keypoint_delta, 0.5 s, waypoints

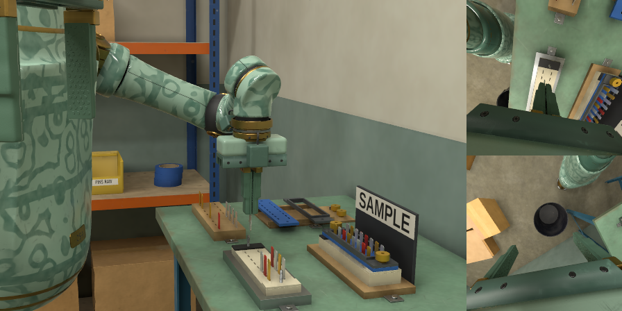R -130 47 418, 0 100 0, 14 0 99, 110. L 31 272 988, -1 100 1, 97 0 26, 1. Base. Camera 384, 0 18 98, 100 -1 0

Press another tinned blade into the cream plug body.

R500500500500500500500499500 L511534440496500496505500498
